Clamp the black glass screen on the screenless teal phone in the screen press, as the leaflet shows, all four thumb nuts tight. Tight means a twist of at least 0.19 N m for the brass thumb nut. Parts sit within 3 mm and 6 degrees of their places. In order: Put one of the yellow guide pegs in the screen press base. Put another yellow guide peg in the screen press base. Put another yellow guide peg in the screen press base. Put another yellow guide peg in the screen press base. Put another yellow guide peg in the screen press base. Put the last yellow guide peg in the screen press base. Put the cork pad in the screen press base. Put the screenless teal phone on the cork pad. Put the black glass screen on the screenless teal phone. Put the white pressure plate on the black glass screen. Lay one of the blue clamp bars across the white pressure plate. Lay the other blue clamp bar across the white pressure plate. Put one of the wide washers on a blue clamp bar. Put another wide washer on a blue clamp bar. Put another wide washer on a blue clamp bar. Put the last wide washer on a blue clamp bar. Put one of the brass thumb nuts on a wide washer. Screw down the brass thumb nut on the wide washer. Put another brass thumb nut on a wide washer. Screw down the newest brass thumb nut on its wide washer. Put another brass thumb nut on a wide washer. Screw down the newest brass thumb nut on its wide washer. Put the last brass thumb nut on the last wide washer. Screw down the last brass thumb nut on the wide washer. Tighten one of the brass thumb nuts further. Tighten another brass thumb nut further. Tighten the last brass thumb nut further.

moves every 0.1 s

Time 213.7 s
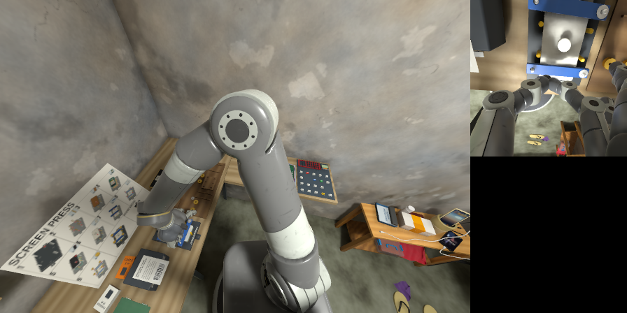C548 R440681301501600507515493599000t500489675i530595676m500507677r470598675e503538304

R496510486500499500500r500497501
R499506495
R499502498500500501500
hold
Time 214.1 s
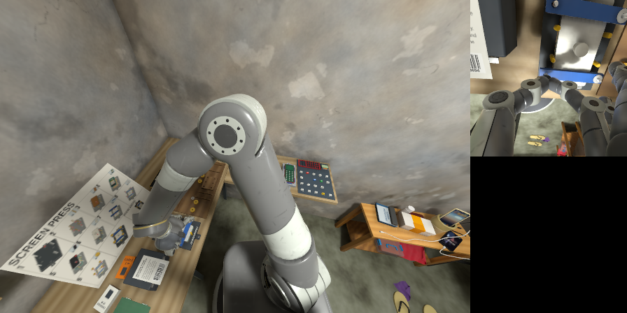C548 R438684295501600507514493599000t500489675i530594677m500507677r470595676e500539303

hold
R501503501
R501507500500500499500
R500508500
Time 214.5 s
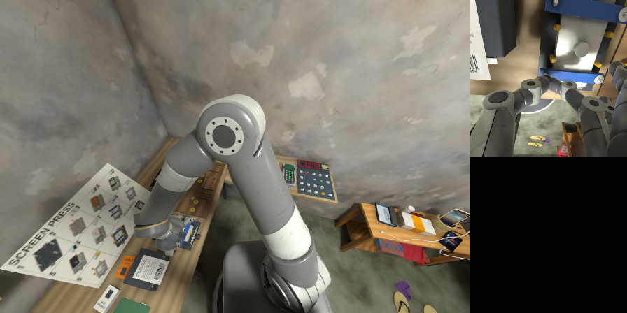C548 R438686295501600507514493599000t500489675i530594677m500507677r470595676e499540304

R499507500
hold
hold
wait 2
R501501500t500520489i500503498m500469481r500503499
